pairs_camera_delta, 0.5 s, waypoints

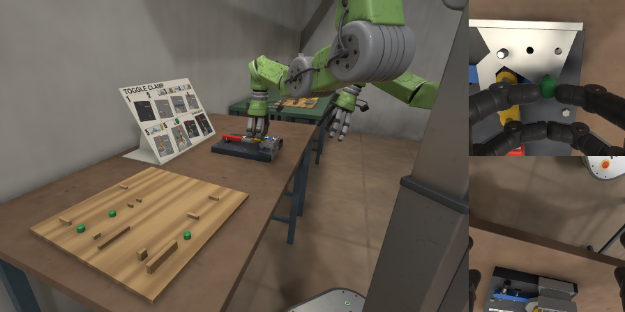R 367 -99 967, -36 86 37, -2 39 -92, 126, tips 18 -74 147, 18 74 147, -18 74 147, -18 -74 147. L 91 -71 975, -1 92 39, -41 35 -84, 10, tips 19 13 130, 18 -13 130, -18 -5 131, -18 6 131. Base. Camera 391, 1 -92 -39

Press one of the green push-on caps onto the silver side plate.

R: position x=+0 y=+0 z=+0 rotation rx=-0.4 ry=+0.2 rz=-0.4 | L: position x=+0 y=+2 z=+0 rotation rx=+0.2 ry=+0.0 rz=-0.1 grip=-10 thumb thumb_x=+0 thumb_y=-3 thumb_z=-2 index index_x=+0 index_y=+5 index_z=-3 middle middle_x=+0 middle_y=+6 middle_z=-3 ring ring_x=+0 ring_y=-7 ring_z=-3 | base forward=+0 left=+0 turn_left=+0.0
